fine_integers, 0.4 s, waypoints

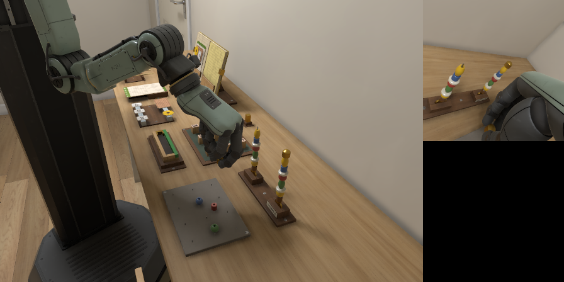R 566 162 127, 0 0 -100, 95 32 0, 6, tips 20 43 148, 31 68 150, 8 68 150, -14 52 67. Camera 979 -216 528, -64 55 -54, 65 76 0
56587,16171,12737,18294,25517,-37,631,1965,4254,14815,3067,6767,15022,827,6822,14986,-1361,5187,6735

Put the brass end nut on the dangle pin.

59601,19943,15408,14178,28057,47,0,2074,5036,14590,2970,6306,14876,800,6531,14808,-1360,5232,6729
